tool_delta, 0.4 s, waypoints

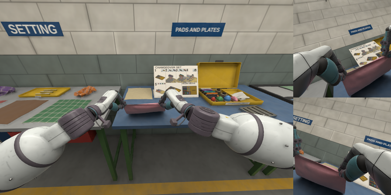R 86 299 484, -38 66 64, -8 -72 69, 0, tips 18 48 153, 28 59 154, 6 64 156. L -134 302 479, 37 66 66, -6 72 -69, 0, tips 18 -46 152, 30 -54 152, 7 -58 153. Base. Camera 1301, 0 48 88, 100 0 0

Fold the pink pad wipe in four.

R501535487516501506500t506526490i501484494m501487493 L502465488483501493500t506477491i499512494m500507496 B500500500
